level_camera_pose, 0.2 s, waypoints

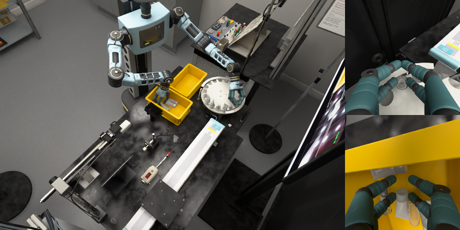R -14 1288 905, -18 97 -16, 69 24 68, 20, tips 18 -18 131, 19 18 131, -19 18 130, -19 -19 131. L 476 1173 836, 15 56 -81, -99 2 -17, 0, tips 19 4 131, 19 -9 131, -19 -16 131, -19 13 131. Base. Camera 2110, 5 85 53, 100 -5 0
R497822476482597484569524568020t500500500i500500500m500500500r500500500 L619793459515556419401502483000t500500500i500500500m500500500r500500500 B500500500

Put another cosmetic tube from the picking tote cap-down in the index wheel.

R496822476482597484569524568016t500502500i500498500m500497500r500503500 L619793459515556419401502483016t500514500i500490500m500497500r500505500
